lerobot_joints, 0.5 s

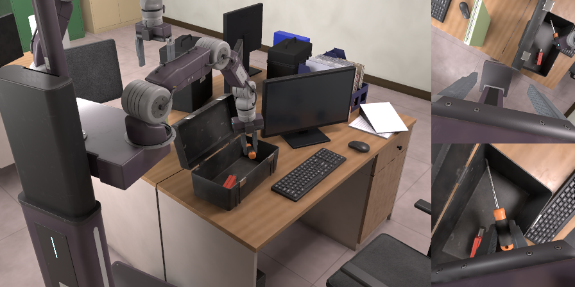R joints 10 72 72 -8 32 -41, 528 -292 133, 6 -9 -99, 60 -79 11, 28. L joints -36 13 92 0 75 36, 344 -18 495, 0 0 -100, 0 -100 0, 110. Torso joints 699. Camera -819 -897 1058, 75 42 -52, 48 -88 -1
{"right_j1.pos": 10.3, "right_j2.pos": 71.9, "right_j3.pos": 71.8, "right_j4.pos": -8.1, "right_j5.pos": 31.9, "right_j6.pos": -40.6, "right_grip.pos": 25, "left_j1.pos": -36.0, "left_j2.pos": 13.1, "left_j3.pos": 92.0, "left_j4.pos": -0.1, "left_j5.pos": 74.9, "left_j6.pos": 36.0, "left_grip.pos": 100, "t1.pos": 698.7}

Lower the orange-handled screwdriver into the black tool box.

{"right_j1.pos": 10.3, "right_j2.pos": 82.6, "right_j3.pos": 62.6, "right_j4.pos": -8.3, "right_j5.pos": 30.4, "right_j6.pos": -40.3, "right_grip.pos": 0, "left_j1.pos": -36.0, "left_j2.pos": 13.2, "left_j3.pos": 91.9, "left_j4.pos": -0.1, "left_j5.pos": 74.9, "left_j6.pos": 36.0, "left_grip.pos": 100, "t1.pos": 698.6}
